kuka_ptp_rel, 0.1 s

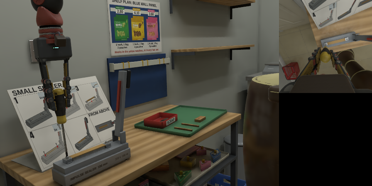R joints -52 33 24 72 0 51 42, 445 541 244, -1 -1 -100, 17 -98 1, 32. Torso joints 354. Camera -318 636 380, 90 -41 -17, -42 -90 -5

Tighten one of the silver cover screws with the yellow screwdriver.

PTP_REL {A1 -0.23, A2 0.19, A3 -0.07, A4 -0.21, A5 -0.64, A6 0.32, A7 -11.40}
GRIP(22.5)
